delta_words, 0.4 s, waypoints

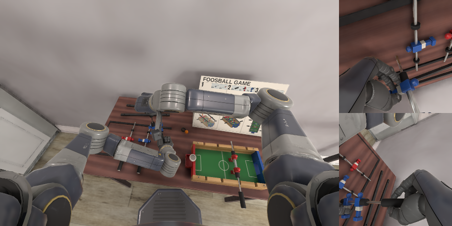R -84 433 332, 10 90 42, -97 -1 25, 5, tips 13 32 124, 16 60 125, 7 44 64, -10 42 57, -21 39 53. L -57 618 336, -26 -2 96, -8 -100 -4, 6, tips 9 -34 124, 25 -55 125, 5 -54 123, -10 -42 57, -21 -38 54. Base. Head 0 53. Camera 702, 0 80 60, 100 0 0

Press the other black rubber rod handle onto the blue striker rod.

R right 1 down 19 away 1 tipaway 0 close 5t503510498i501493498m500500500r500499500l500499501 L right 0 tipaway 0 close 6t513462482i495517493m500512494r500500500l500500500 B500500500
